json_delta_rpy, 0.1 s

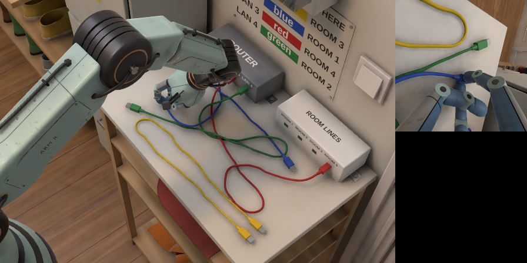R 455 284 19, -38 40 -83, 12 91 39, 23, tips 0 28 103, 11 7 146, -15 8 148. Base. Camera 156 -559 1149, 24 53 -82, 91 -42 0

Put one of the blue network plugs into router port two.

{"arm": {"position": {"x": -0.7, "y": 0.4, "z": 0.8}, "rotation": {"roll": 0.2, "pitch": -3.7, "yaw": 0.0}, "grip": 0.05}}
